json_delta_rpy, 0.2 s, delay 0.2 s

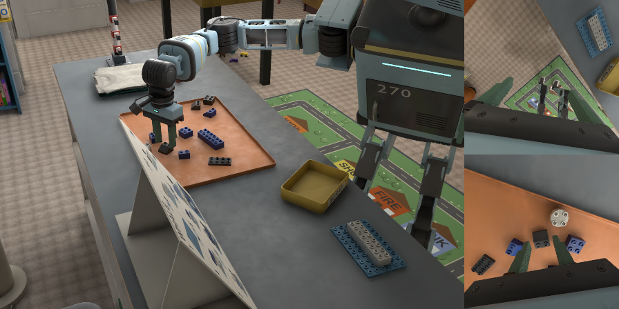R 473 -599 39, 0 1 -100, -13 -99 -1, 43. L 428 204 235, 0 0 -100, 0 -100 0, 110. Base. Camera 1453 130 780, -74 -39 -55, -46 89 0

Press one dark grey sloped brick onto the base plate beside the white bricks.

{"right": {"position": {"x": 0.3, "y": 0.3, "z": -2.9}}}
